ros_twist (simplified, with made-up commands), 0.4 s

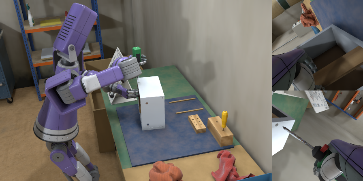R 481 160 1224, 100 7 -6, -7 100 -6, 0, tips 17 46 119, 21 59 121, 5 48 123, -12 58 120. L 428 158 1012, 100 1 -8, -1 100 1, 34, tips 13 -22 124, 16 -70 124, 3 -71 125, -14 -71 121. Base. Camera 134 -1541 1999, 14 86 -49, 98 -20 -6

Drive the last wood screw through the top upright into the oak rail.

right_twist: {linear: {x: -0.001, y: -0.001, z: 0.020}, angular: {x: 0.00, y: 0.00, z: 0.00}}
right_gripper: {position: 0.000}
right_thumb: {thumb_x: 0.000, thumb_y: 0.000, thumb_z: 0.000}
right_index: {index_x: 0.000, index_y: 0.000, index_z: 0.000}
right_middle: {middle_x: 0.000, middle_y: 0.000, middle_z: 0.000}
right_ring: {ring_x: 0.000, ring_y: 0.000, ring_z: 0.000}
left_twist: {linear: {x: -0.002, y: 0.003, z: 0.000}, angular: {x: 0.00, y: -0.01, z: -0.03}}
left_gripper: {position: 0.035}
left_thumb: {thumb_x: -0.014, thumb_y: 0.137, thumb_z: 0.072}
left_index: {index_x: -0.010, index_y: -0.082, index_z: 0.031}
left_middle: {middle_x: -0.002, middle_y: -0.036, middle_z: 0.009}
left_ring: {ring_x: -0.001, ring_y: -0.017, ring_z: 0.003}
cmd_vel: {linear: {x: 0.000, y: 0.000}, angular: {z: 0.000}}
